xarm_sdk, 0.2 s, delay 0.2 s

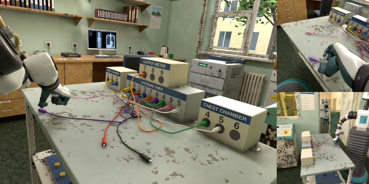R 279 -278 838, 15 41 -90, 94 -33 0, 10, tips 17 29 107, 18 65 107, 7 43 74, -10 40 66, -22 39 60. Base. Camera -370 -640 1109, 96 5 -27, 7 -99 8
arm.set_servo_cartesian([279.3, -277.5, 838.0, 180.0, -25.8, 70.5])
arm.set_gripper_position(92)
arm.move_thumb(17.4, 29.0, 106.6)
arm.move_index(17.5, 65.5, 107.5)
arm.move_middle(6.6, 43.3, 73.7)
arm.move_ring(-10.1, 39.9, 66.1)
arm.move_little(-21.6, 39.2, 59.9)
base.move(0.0, 0.0, 0.0)

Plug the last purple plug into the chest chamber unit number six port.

arm.set_servo_cartesian([290.8, -248.9, 816.1, 179.8, -26.1, 68.7])
arm.set_gripper_position(93)
arm.move_thumb(17.0, 28.2, 106.5)
arm.move_index(17.2, 65.3, 107.7)
arm.move_middle(6.6, 43.4, 73.8)
arm.move_ring(-10.1, 40.2, 65.4)
arm.move_little(-21.4, 39.3, 59.9)
base.move(0.0, -0.1, 0.0)
